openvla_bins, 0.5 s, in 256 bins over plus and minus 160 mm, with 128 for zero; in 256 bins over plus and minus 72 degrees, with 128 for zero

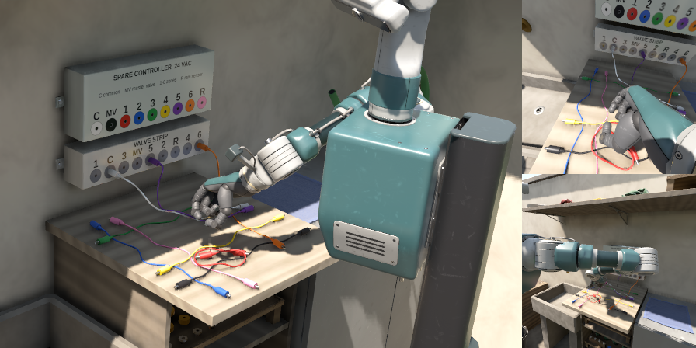R -121 105 1773, -44 90 5, -61 -34 72, 10, tips 17 29 106, 18 65 108, 6 43 74, -10 40 66, -21 39 60. Base. Camera 864, 9 -92 -38

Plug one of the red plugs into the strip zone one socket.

145 166 151 127 143 135 26 128 128 128 128 128 128 128 128 128 128 128 128 128 128 128 128 128 128
